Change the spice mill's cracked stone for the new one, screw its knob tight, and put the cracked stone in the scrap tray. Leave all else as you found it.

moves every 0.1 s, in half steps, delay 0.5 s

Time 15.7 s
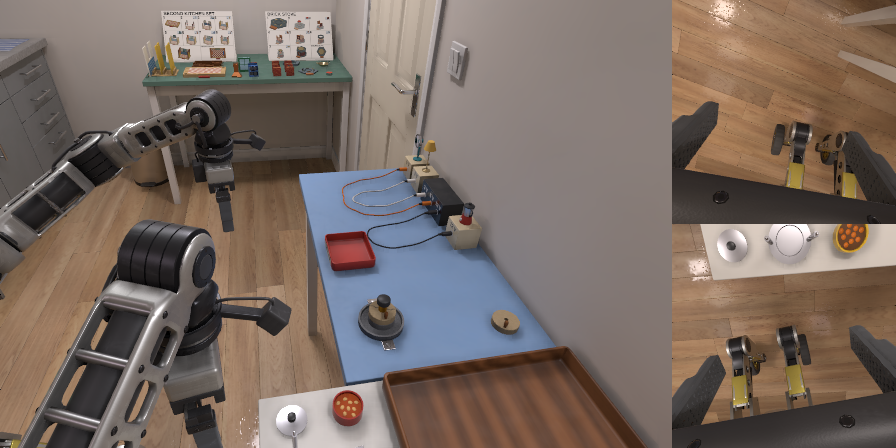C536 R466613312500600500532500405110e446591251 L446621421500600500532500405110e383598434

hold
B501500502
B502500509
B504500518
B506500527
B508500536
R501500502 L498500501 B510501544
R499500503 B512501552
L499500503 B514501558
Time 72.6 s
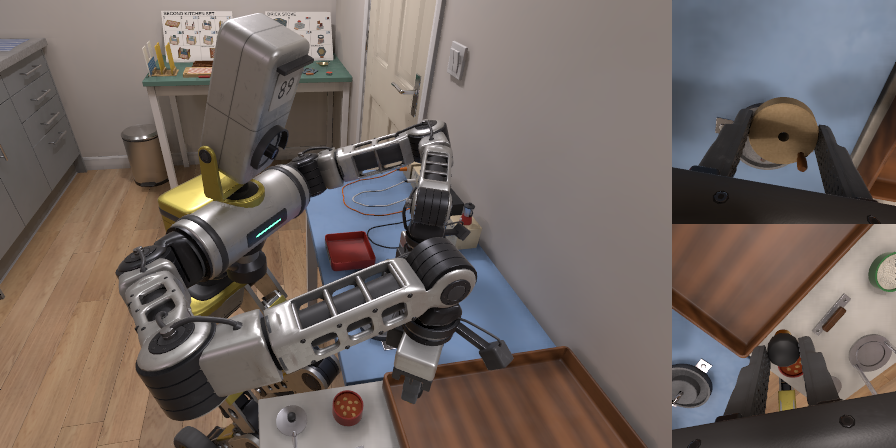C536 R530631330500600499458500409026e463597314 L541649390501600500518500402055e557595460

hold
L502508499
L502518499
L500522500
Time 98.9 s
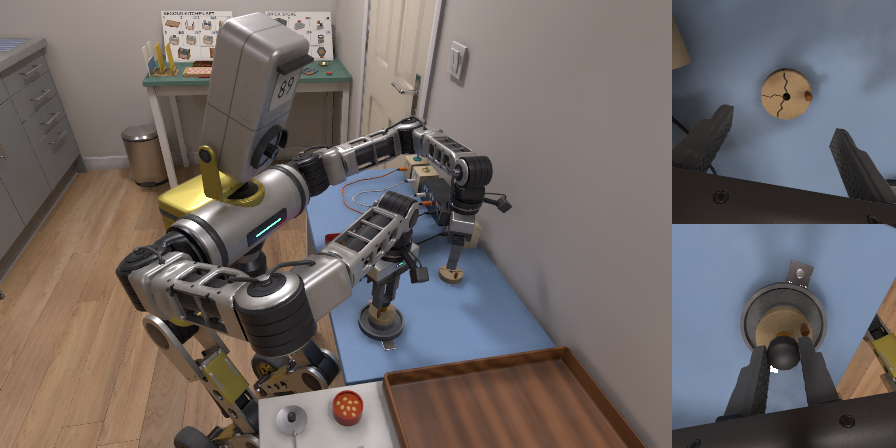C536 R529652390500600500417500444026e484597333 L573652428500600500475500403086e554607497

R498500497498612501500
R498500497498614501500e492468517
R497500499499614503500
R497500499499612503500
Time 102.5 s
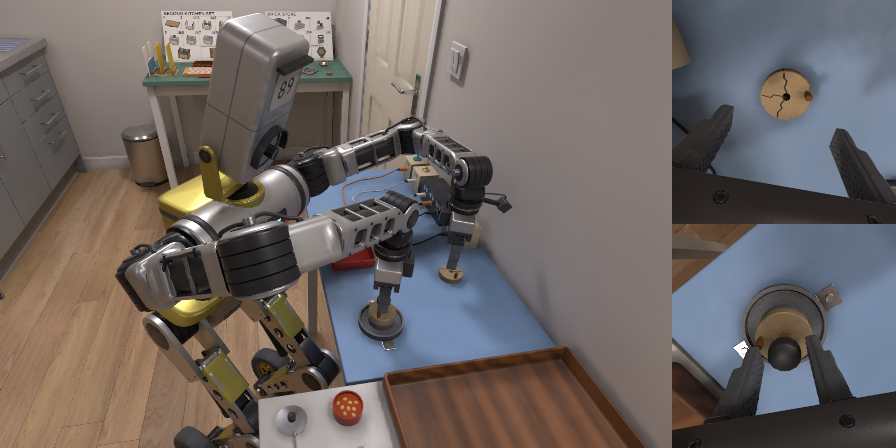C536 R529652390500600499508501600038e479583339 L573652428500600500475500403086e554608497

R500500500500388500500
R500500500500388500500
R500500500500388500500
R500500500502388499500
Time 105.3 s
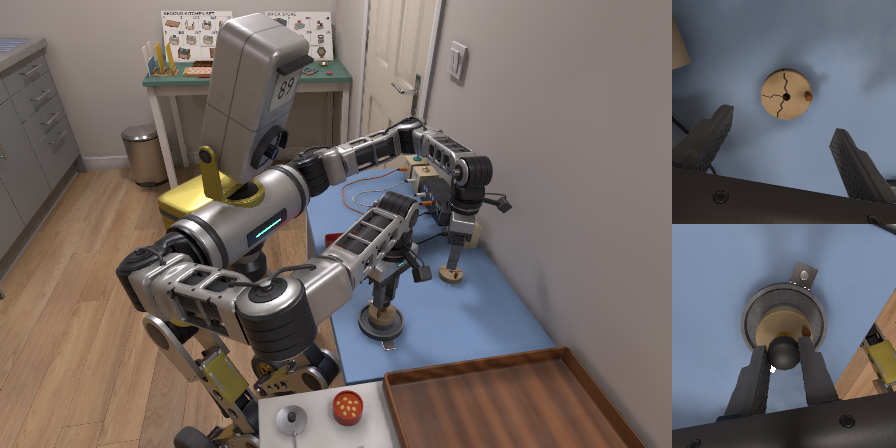C536 R529652390500600500422500438026e484599333 L573652428499600500475500403086e554608497

R499500498498604501500
R499500498498604501500e491472512
R499500498501604502500
R497500499500604500500
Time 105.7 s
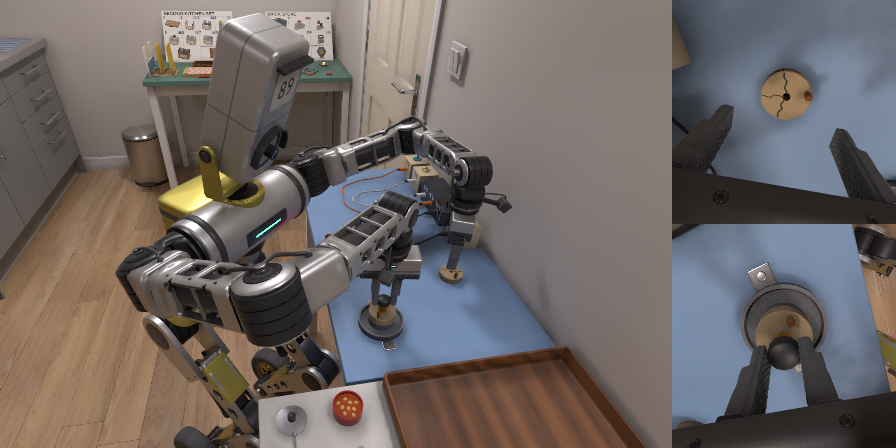C536 R529652390500600500400500510026e483594334 L573652428499600500475500403086e554608497

R497500499498602501500
R499500498499602503500
R499500498498604501500e491468520
R497500499498604501500
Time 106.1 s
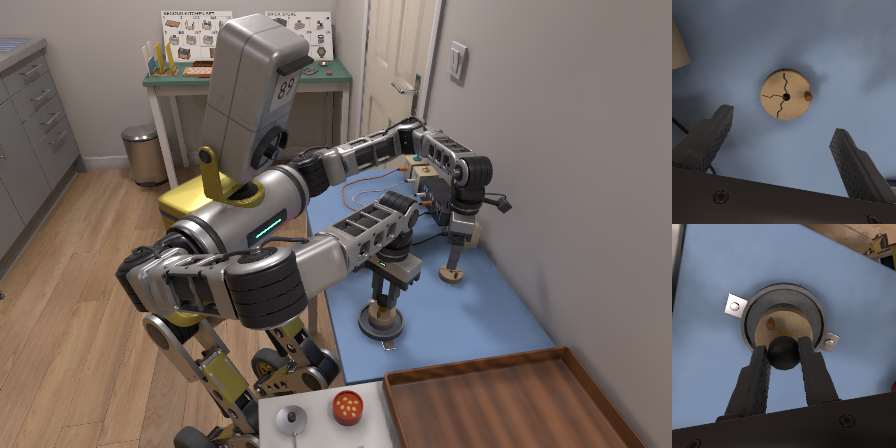C536 R529652390500600500436500577026e481589336 L573652428499600500475500403086e554608497

R497500499500604500500
R497500499498602501500
R497502499498602501500e489468528
R497500499498598501500
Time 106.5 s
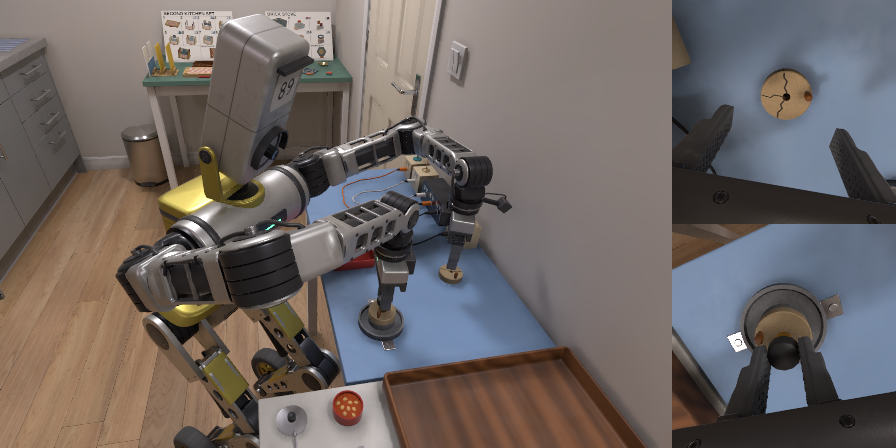C536 R529652390500600500507500600026e480584339 L573652428499600500475500403086e554608497

R497500499498590501500
R497500499498576501500
R497500499498566501500
R498500501501556502500
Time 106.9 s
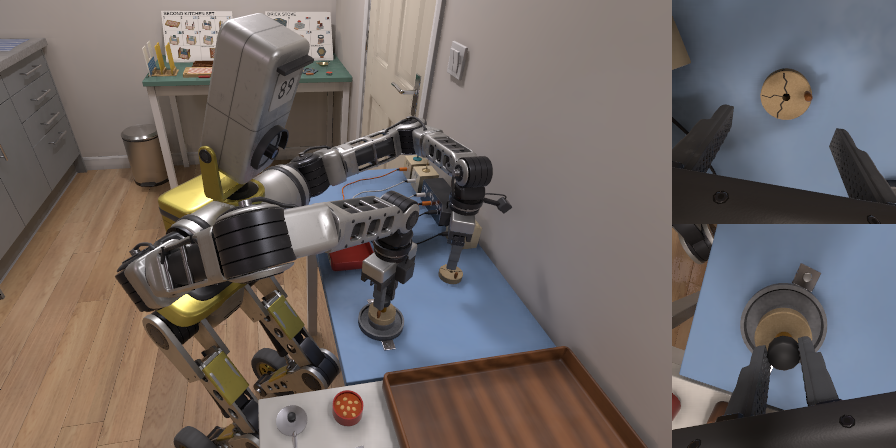C536 R529652390500600500574500567026e478578343 L573652428499600500475500403086e554608497

R498500501501548502500
R498500501500538500500
R499500498498530501500
R499500498498520501500
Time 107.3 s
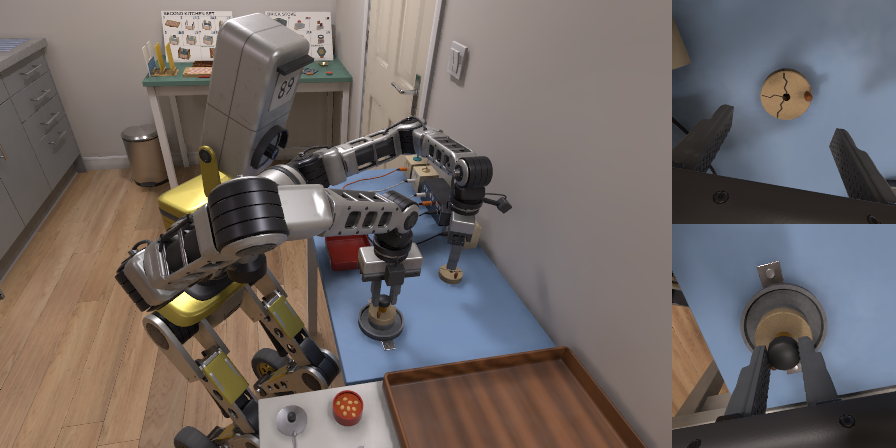C536 R529652390500600500599500511026e475572348 L573652428499600500475500403086e554608497

hold
hold
R500500500501502502514
hold
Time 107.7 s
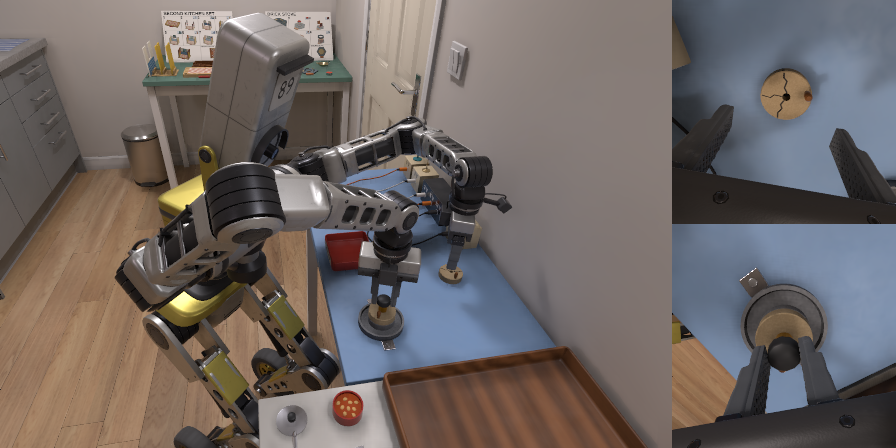C536 R529652390500600500598500480026e474569351 L573652428499600500475500403086e554608497

R500500500500502500500 L500500500502500499496
R498486501 L506514499
R499466498500500500507 L511534495500500500492
R493444488 L511550495
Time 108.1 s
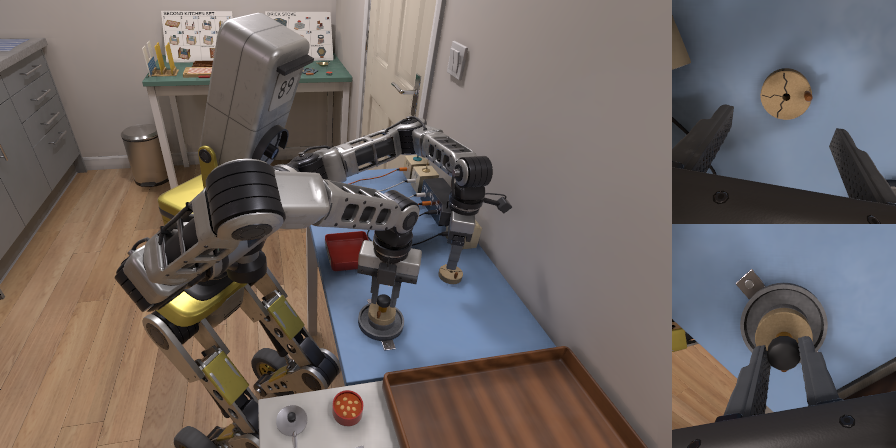C536 R529652390500600500597500475029e474569352 L573652428499600500475500403086e554608497

R483432475502500499504 L510558496499500498494
R468444456 L504552500
R456466436500500500504 L501542502
R448478424 L500524500
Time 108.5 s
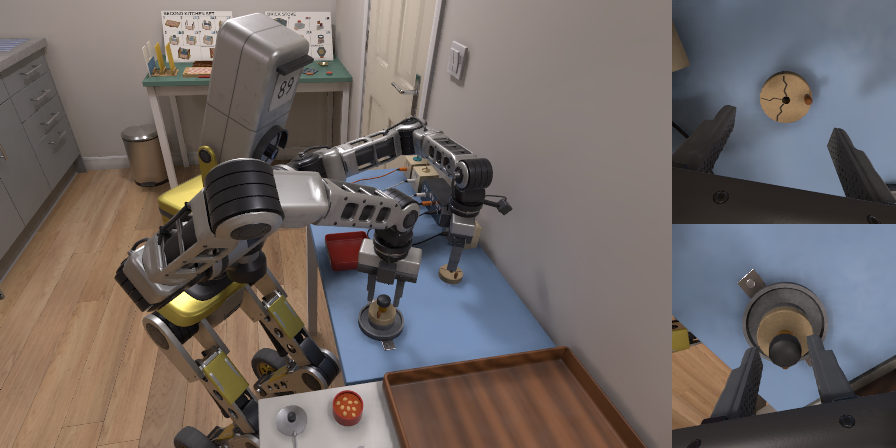C536 R529650390499600500596501474047e474569352 L574654427500600500475500403074e555608496

R446480423500500500503
R448480426
R450482430 L500500500500500500482
R460486442
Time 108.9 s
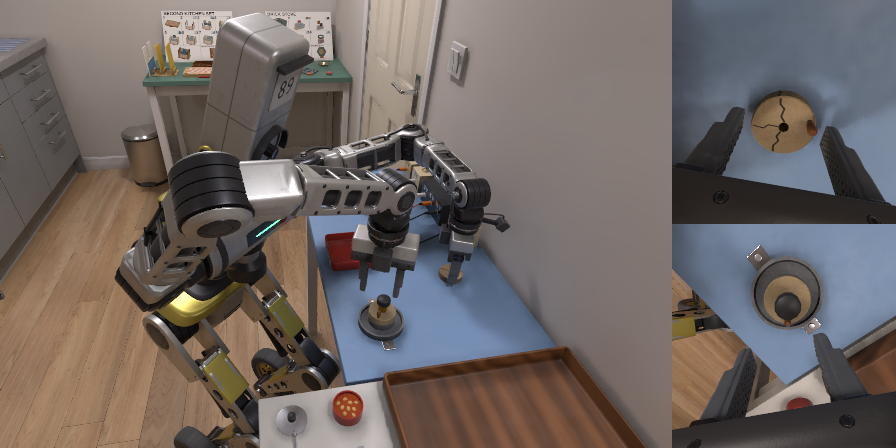C536 R524638383500600501596500474055e466564348 L575665427500600500475500403068e555612496

R473490460
R485494479
R494498494498500501504 L500500500500500500493
L500500500500500500504
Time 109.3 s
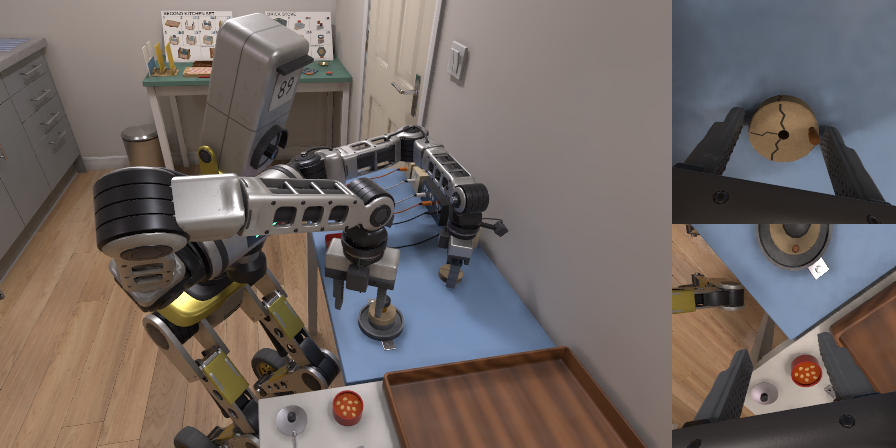C536 R512634366501600501596500474058e451563335 L575667427500600500475500403062e555613496

hold
hold
hold
L500476500
